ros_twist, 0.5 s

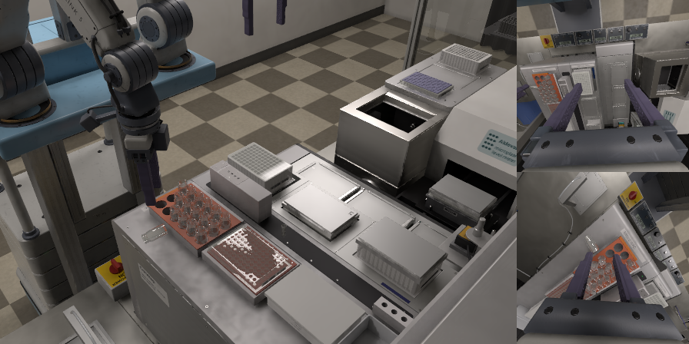R 639 -103 1122, 0 0 -100, -72 69 0, 38. L 556 256 1320, 0 0 -100, 0 100 0, 80. Camera 1256 -410 1672, -58 54 -61, 68 73 0

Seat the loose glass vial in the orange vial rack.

right_twist: {linear: {x: 0.017, y: -0.018, z: -0.003}, angular: {x: 0.00, y: 0.00, z: 0.70}}
right_gripper: {position: 0.038}
left_twist: {linear: {x: 0.000, y: 0.000, z: 0.000}, angular: {x: 0.00, y: 0.00, z: 0.00}}
left_gripper: {position: 0.080}
